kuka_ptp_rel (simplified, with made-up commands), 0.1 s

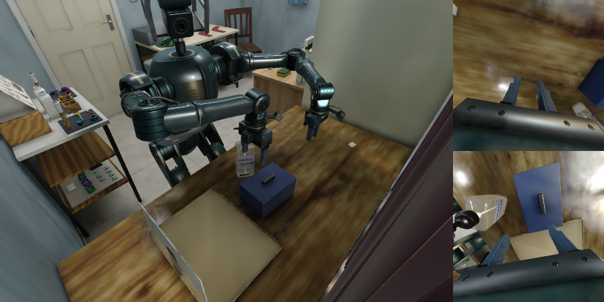R joints 106 20 -101 100 -76 83 -6, 422 -33 209, 0 -1 -100, 99 -11 0, 80. L joints 86 57 -91 97 -92 88 39, 473 298 134, -2 1 -100, -2 -100 -1, 33. Torso joints 348. Base. Camera 799 -509 744, -56 52 -65, 71 71 -5

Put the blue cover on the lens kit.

END
